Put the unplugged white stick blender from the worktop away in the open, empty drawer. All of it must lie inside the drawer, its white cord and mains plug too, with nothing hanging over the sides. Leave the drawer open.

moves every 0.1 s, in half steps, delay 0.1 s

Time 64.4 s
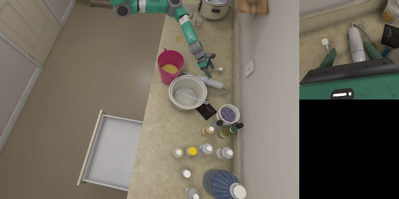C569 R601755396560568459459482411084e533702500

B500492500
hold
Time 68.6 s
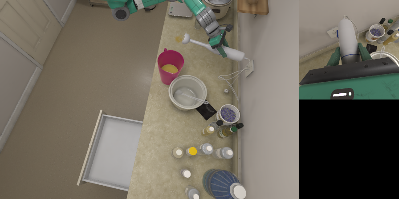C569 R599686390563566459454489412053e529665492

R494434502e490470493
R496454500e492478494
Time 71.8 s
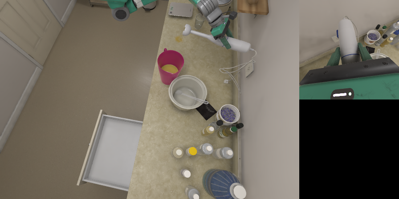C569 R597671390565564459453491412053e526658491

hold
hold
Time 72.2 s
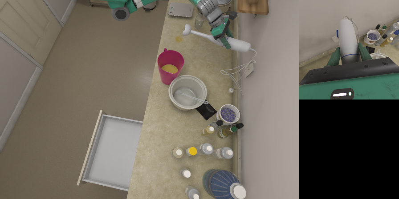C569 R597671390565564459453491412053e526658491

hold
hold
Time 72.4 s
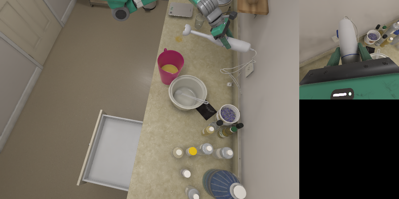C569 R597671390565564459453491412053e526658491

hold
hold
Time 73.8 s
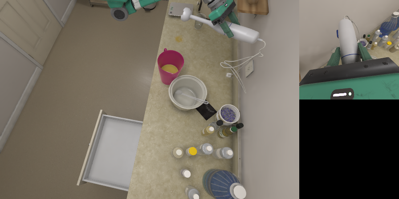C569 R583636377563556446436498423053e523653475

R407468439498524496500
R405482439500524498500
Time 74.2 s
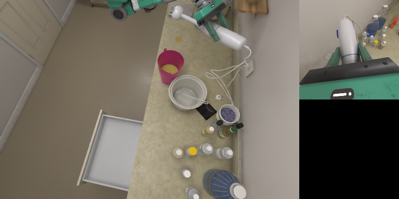C569 R564629364554555436423500436053e521653467

R397498442500524500500
R399500446500524500500
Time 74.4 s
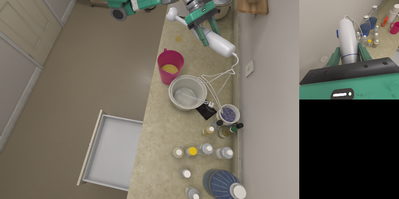C569 R553629358548555431418500443053e520653464

R397502452500524500500e491502475
R392504458500522500500e489496477
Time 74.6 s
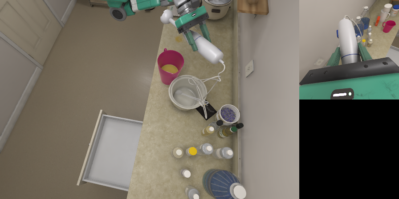C569 R542629352542555428413500450053e519654460

R390506462500520500500e489500475
R392508470500520502500e491502475
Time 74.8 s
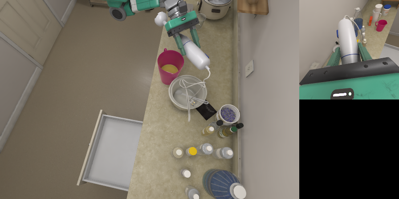C569 R531630347536555424409500457053e518653458

R387512476500520502500e491502477
R387514482500518500500
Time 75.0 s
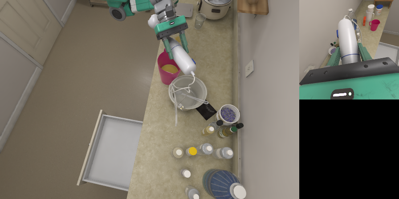C569 R519631344530555422407500464053e517654455

R387516488502516500500
R388516494502514500500
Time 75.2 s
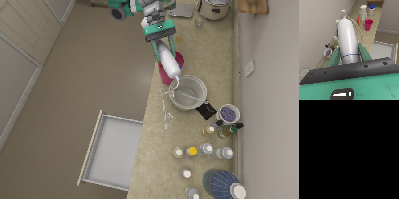C569 R507633342525555420405500470053e516654453

R388518500502514500500
R389522506502514500500e489496483
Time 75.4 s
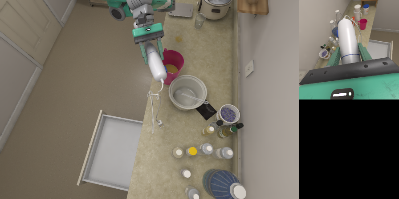C569 R495635341521556420403500475053e515654450

R391526508502512502500e488508471
R393530512502510502500e486522459
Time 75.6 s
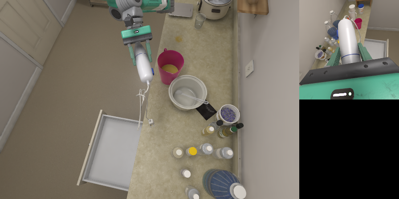C569 R483638342517556419402500480053e514654448

R395534514502510502500
R399540518502510504500
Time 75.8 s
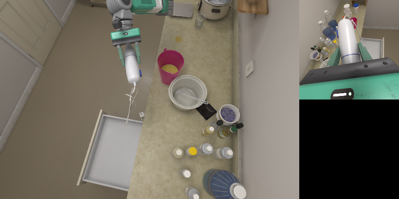C569 R472641343514557419401500483053e512656444

R399546520504510504500
R404552525504508504500
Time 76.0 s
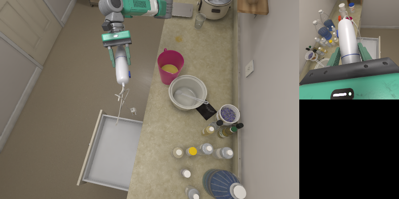C569 R461646345510558419401499487053e511657440

R410558527504506506500
R412566529504506508500
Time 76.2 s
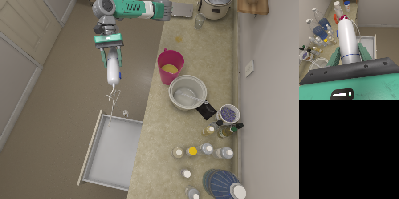C569 R451651347507559419401498489053e509658438

R418570531504506508500
R426574534504504508500
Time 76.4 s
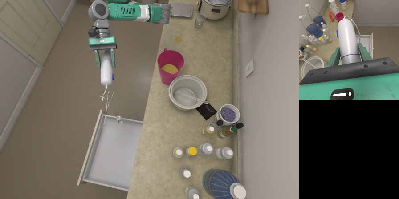C569 R441658350504560420401495491053e508660435

R432578536504504508500
R436580536504502508500e493524480
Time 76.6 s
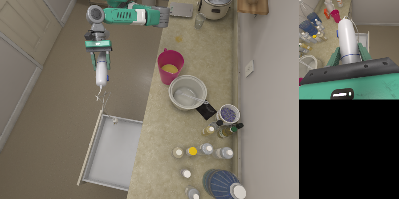C569 R433667354501561421401492492053e507663432

R440582539504502508500e487524477
R444576537504502508500e487524477
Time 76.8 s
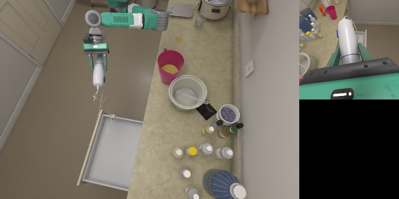C569 R426675358499561421401489493053e506665429

R452566531504502508500
R465550524504500506500
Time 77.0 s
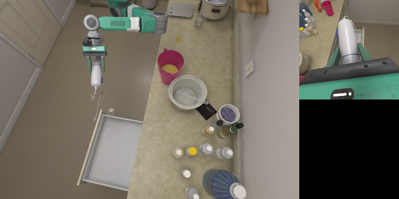C569 R420684362497562422401486493053e504668427

R477534517502500504500
R488514507
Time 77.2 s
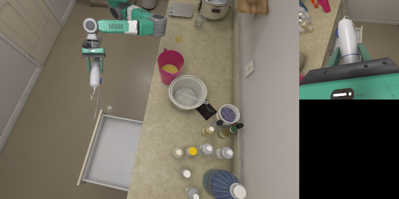C569 R416690364495563422402484493053e503670425

R496502502
hold
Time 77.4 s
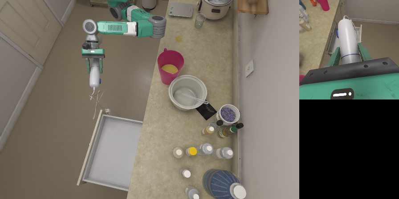C569 R415692365495563423402483493053e502671424

hold
R500496500500500502500
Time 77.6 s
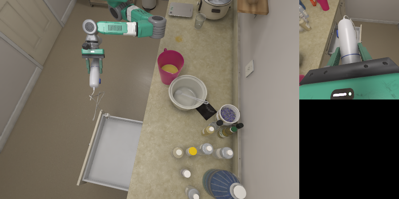C569 R415692365494563423402483493053e502671424

B500493500
B500482500
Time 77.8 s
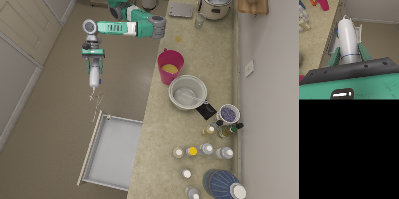C569 R415692365494563423402483493053e502672424

B500469500
B500457500
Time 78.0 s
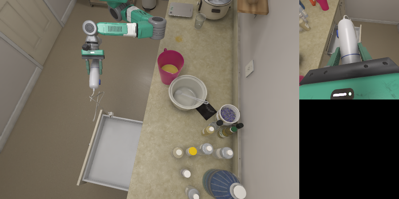C569 R414692363494563423402482493053e502672421

B499448500
B499441500
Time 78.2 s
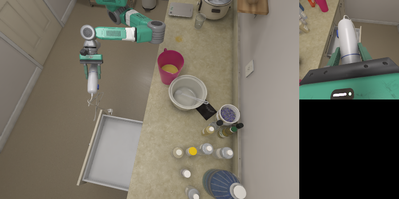C569 R413693354494563423402482493053e500672412

B499436500
B499434500
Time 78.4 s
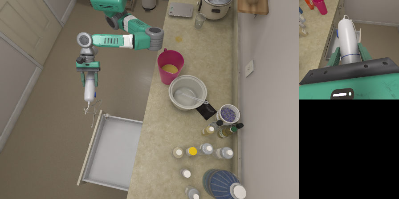C569 R410692342494563423402482493053e497672400

B500435500
B500437500
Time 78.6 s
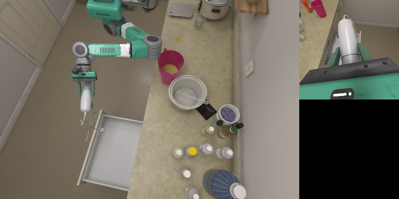C569 R407692328494563423402482493053e495672386

B499443500
B499451500
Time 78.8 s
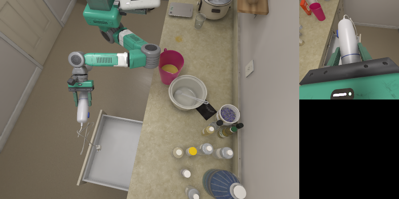C569 R405692314494563423402482493053e492672373

B500460500
B500471500
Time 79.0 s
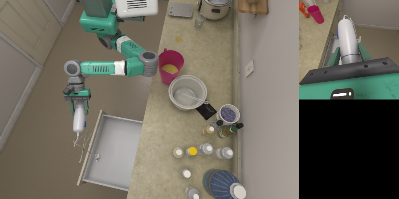C569 R402692303494563423402482493053e490672362

B499484500
hold
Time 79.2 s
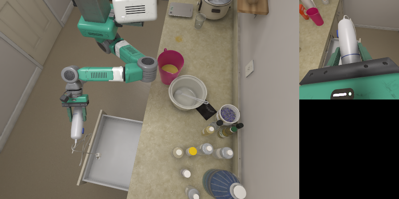C569 R401692296494563423402482493053e488672355

hold
hold
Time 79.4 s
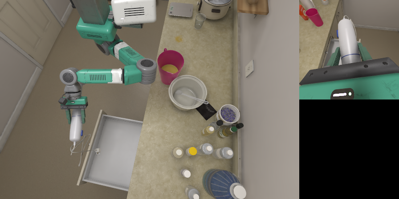C569 R400692295494563423402482493053e488672354

R500496500
hold
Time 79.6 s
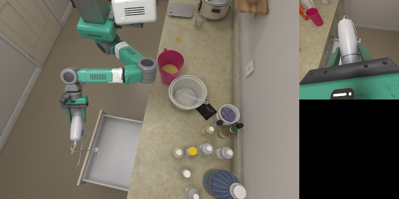C569 R401692296494563423402482493053e488672354

hold
hold
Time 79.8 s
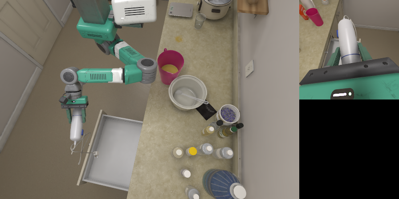C569 R401692296494563423402482493053e488672354

hold
hold
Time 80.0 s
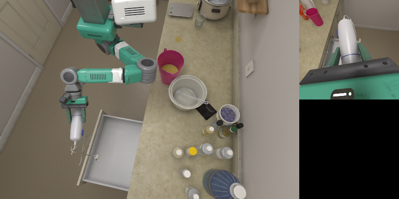C569 R401692296494563423402482493053e488672354

hold
hold
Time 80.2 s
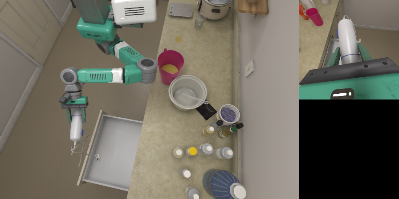C569 R401692296494563423402482493053e488672354

hold
hold
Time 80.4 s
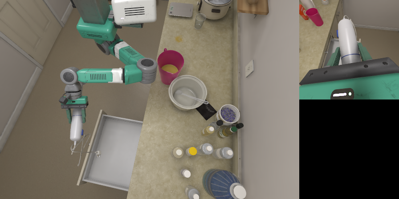C569 R401692296494563423402482493053e488672354

hold
hold
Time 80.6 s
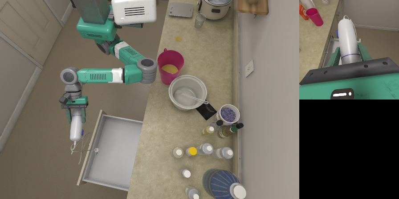C569 R401692296494563423402482493053e488672354

hold
hold
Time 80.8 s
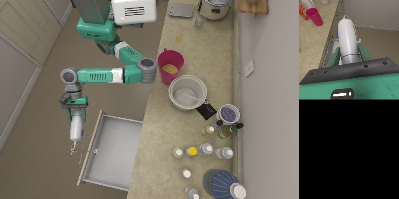C569 R401692296494563423402482493053e488672354

hold
hold
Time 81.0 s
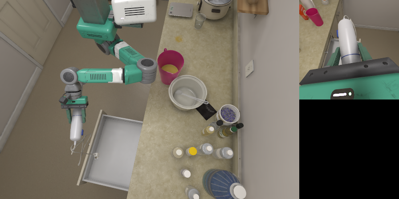C569 R401692296494563423402482493053e488672354

hold
hold
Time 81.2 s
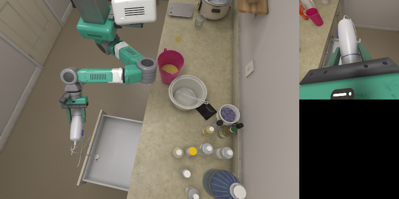C569 R401692296494563423402482493053e488672354

hold
hold
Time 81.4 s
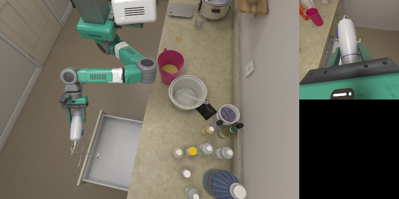C569 R401692296494563423402482493053e488672354

hold
hold
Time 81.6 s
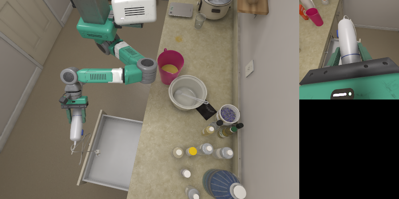C569 R401692296494563423402482493053e488672354

hold
hold
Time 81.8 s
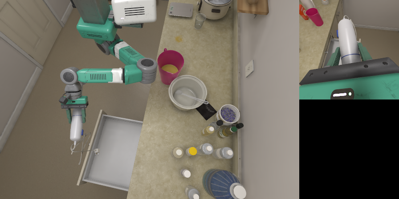C569 R401692296494563423402482493053e488672354

hold
hold
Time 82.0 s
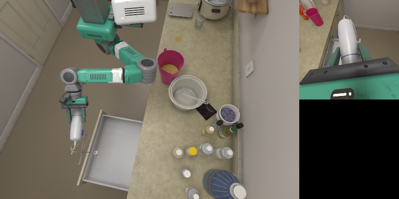C569 R401692296494563423402482493053e488672354

hold
hold
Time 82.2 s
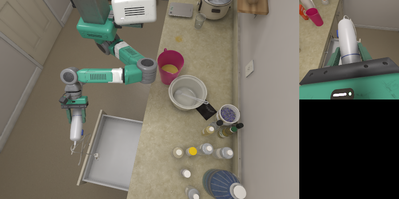C569 R401692296494563423402482493053e488672354

hold
hold
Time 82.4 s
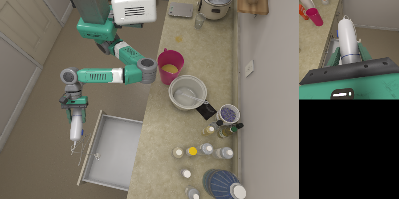C569 R401692296494563423402482493053e488672354

hold
hold
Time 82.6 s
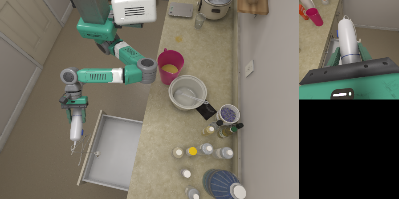C569 R401692296494563423402482493053e488672354

hold
hold
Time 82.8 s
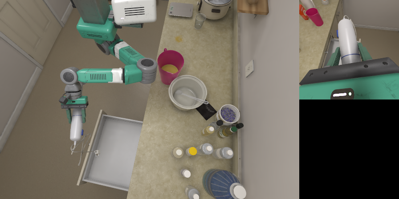C569 R401692296494563423402482493053e488672354

hold
hold
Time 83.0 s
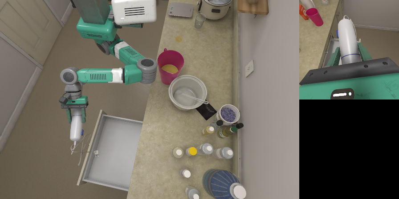C569 R401692296494563423402482493053e488672354

hold
hold
